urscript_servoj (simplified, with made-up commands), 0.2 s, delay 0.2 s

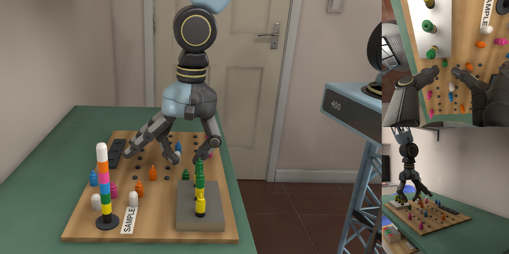R joints 1 25 -3 131 3 23 8, 544 -36 81, 3 0 -100, 96 -26 3, 28, tips 0 -27 176, 30 125 157, 0 24 178, -30 125 157. Torso joints 506. Camera 679 599 425, -20 -90 -39, -98 21 3
servoj([0.0231, 0.4353, -0.0570, 2.2829, 0.0582, 0.3984, 0.1394])
rq_move(209)
set_thumb([0.000, -0.027, 0.176])
set_index([0.030, 0.125, 0.157])
set_middle([0.000, 0.024, 0.178])
set_ring([-0.030, 0.125, 0.157])
set_torso([0.506])

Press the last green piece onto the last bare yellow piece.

servoj([0.0164, 0.5043, -0.0587, 2.2842, 0.0570, 0.3311, 0.1459])
rq_move(215)
set_thumb([0.000, -0.024, 0.176])
set_index([0.030, 0.124, 0.157])
set_middle([0.000, 0.021, 0.178])
